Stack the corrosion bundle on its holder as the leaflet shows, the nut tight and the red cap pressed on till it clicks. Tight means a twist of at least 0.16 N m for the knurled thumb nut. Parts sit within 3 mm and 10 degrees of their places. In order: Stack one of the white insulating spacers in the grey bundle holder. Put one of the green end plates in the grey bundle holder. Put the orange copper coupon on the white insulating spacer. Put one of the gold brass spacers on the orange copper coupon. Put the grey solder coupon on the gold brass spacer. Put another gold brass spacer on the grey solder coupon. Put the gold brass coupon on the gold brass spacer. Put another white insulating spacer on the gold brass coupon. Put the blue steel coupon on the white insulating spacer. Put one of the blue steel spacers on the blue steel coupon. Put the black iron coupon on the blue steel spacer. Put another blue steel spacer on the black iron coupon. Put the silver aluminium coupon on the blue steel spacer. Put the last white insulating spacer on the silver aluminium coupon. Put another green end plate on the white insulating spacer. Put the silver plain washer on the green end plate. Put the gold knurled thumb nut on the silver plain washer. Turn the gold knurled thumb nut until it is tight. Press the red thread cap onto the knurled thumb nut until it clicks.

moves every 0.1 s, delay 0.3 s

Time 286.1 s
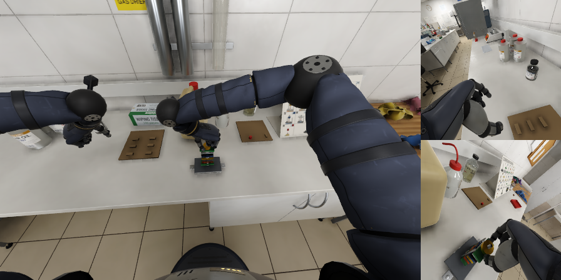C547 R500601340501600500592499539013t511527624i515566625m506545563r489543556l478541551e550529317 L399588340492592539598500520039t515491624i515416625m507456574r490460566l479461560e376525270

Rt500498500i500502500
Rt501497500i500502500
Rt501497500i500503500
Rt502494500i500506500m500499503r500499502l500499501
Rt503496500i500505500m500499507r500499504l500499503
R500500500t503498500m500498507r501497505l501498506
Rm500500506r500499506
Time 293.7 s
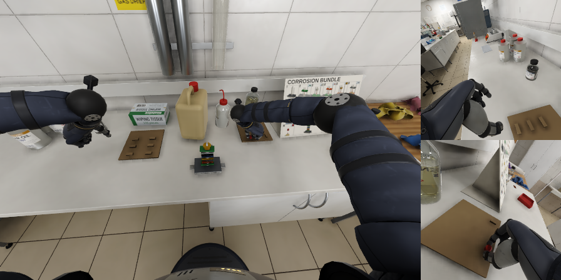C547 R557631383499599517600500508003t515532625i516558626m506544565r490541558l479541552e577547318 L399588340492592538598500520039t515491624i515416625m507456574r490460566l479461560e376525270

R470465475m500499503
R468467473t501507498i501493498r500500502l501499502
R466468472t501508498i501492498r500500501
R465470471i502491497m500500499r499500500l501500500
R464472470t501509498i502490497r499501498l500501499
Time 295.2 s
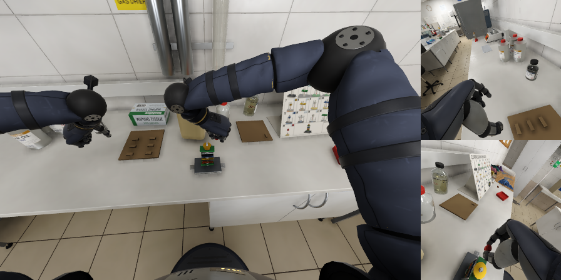C547 R507591341499598518600500507004t515532625i516558625m507545563r490543556l478542551e554518314 L399588340492592538598500520039t515491624i515416625m507456574r490460566l479461560e377525270

hold
hold
hold
hold
hold
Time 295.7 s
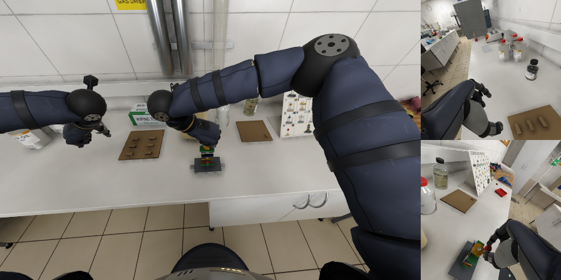C547 R500592336498598518600500507004t515532625i516558625m507545563r490543556l478542551e549521314 L399588340492592538598500520039t515491624i515416625m507456574r490460566l479461560e376525270

hold
R500500504
R499500509e500510504
R498501510e500513505
R499502509500499499500e500509503
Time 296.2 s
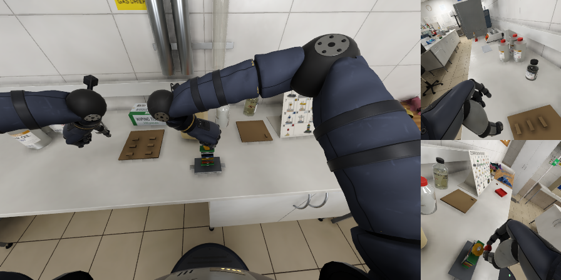C547 R500592336498598518600501507004t515532625i516558625m507545563r490543556l478542551e549521314 L399588340492592538598500520039t515491624i515416625m507456574r490460566l479461560e376525270

R499503505e499506502
R500503502500500500500
hold
hold
hold
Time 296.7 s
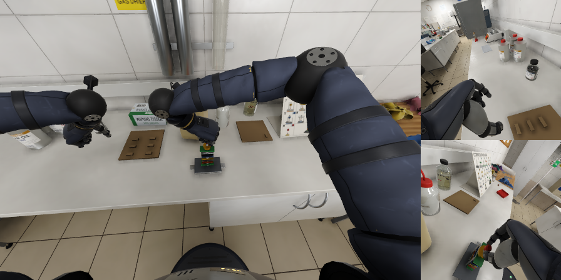C547 R499593340499598517600500508004t515532625i516558625m507545563r490543556l478542551e549526316 L399588340492592538598500520039t515491624i515416625m507456574r490460566l479461560e377525270

R500502500
R500504500
R500505499t502510497i501491497r500500499
R500505499e501510503
R500505500t502509498i501492498e501510503
Rt501506499i500495499m500500501r500500501l501499501
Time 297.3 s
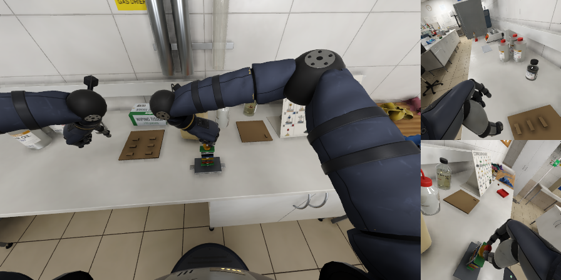C547 R500595340499598517600500507004t515532625i516558625m507545563r490543556l478542551e549527316 L399589340492592538598500520039t515491624i515416625m507456574r490460566l479461560e377525270

R500501500m500500503r500499503l501499502
R500501500m500499504l501499503
Rr500499502
hold
Rt500507498i501492498m500500501r500500501l500499501
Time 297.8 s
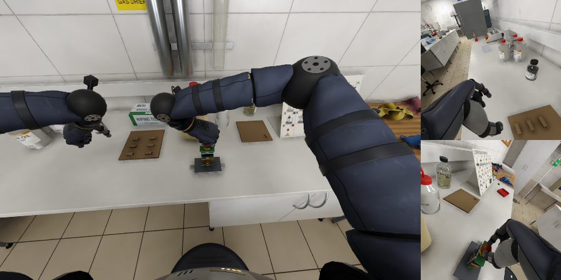C547 R499596340499598517600500507004t516532625i516559626m507544565r490542558l479541552e549529317 L399588340492592539598500520039t515491624i515416625m507456574r490460566l479461560e377525270

Rt501512496i502488496
Rt501517494i503483493m500501499r500500499l500500499
R500502500m500500497r500501497
R500503500i503484494m500500497l501501498
R500504500m500500497r500501498l500501498
R500505500t502520493i504481492m500501498
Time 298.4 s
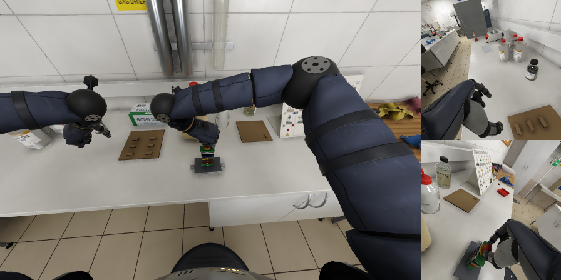C547 R499596340499598517600500507003t516533625i516557625m507544567r490542559l478540554e549530317 L399588340492592538598500520039t515491624i515416625m507456574r490460566l479461560e377525270

R500506500t502523491i504478490l500501499
R501507501t502525490i502474488r500500499
R501506501t504528488i502472486
Rt506532486i506470484
Rt507533485i506469483
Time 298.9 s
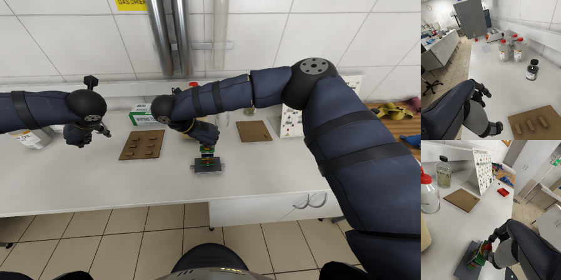C547 R499598341499598518600500507002t514533624i516557625m507545563r490543556l478542551e549530318 L399588340492592539598500520039t515491624i515416625m507456574r490460566l479461560e377525271

hold
hold
R500503500
R500501500t505526490i505476489
R500501500t501509497i501491497
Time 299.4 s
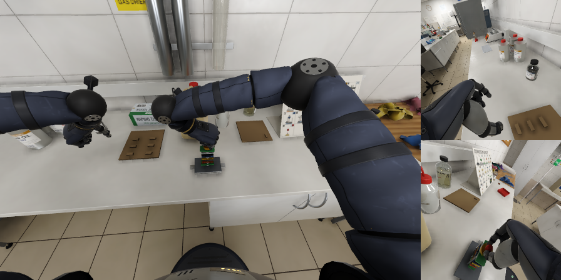C547 R499598341499598518600500507002t514534624i516557625m507545563r490543556l478542551e549530318 L399588340492592539598500520039t515491624i515416625m507456574r490460566l479461560e377525271

Rt499499500i500501500
Rt500498500i500502500
Rt500497500i500503500
Rt500496500i500503500
Rt500493500i499510500m500498503r500500503l501498502
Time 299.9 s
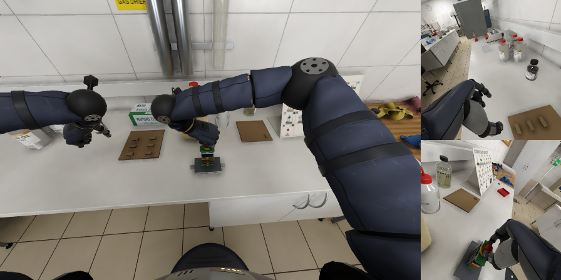C547 R499597340499598518600500507005t515532624i516559625m507545563r490543556l478542551e549530317 L399588340492592539598500520039t515491624i515416625m507456574r490460566l479461560e377525270

Rt500495500i499511500m500497505r500499504l500499503
Rt500498500i499509500m499500506r500498507l500498506
Ri500502500m499500506r500499504l500499504
Ri500499500m500501506r499501503l500500502
Ri500498500r500500502l500500502
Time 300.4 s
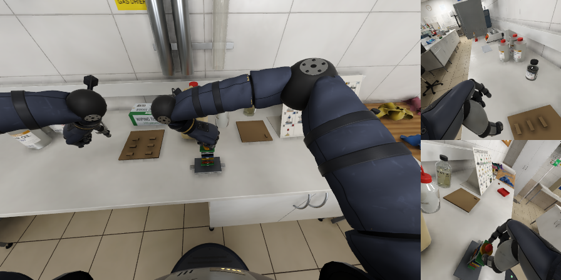C547 R499598340499598517600500507016t515525624i515569625m507542567r490542559l478541554e549530317 L399588340492592538598500520039t515491624i515416625m507456574r490460566l479461560e377525270

Rm500500502r500500502l501499502
Rm500500501l501499502
Rr500499501
R501498499r500499501
R501493497
R502488495t501495500i500504500
R508482492t501489500i500510500e507478494
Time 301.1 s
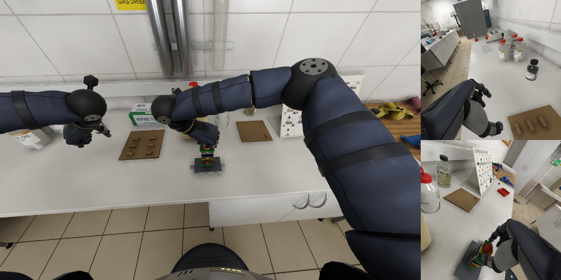C547 R499598340499598517600500507016t515525624i515569625m507543574r490541565l479539559e549530317 L399588340492592538598500520039t515491624i515416625m507456574r490460566l479461560e377525270

R516478490t500490500e512464488
R528477490e520456483
R539480491i500502500e530461482
R545483493e540473486
R546486495e542484488
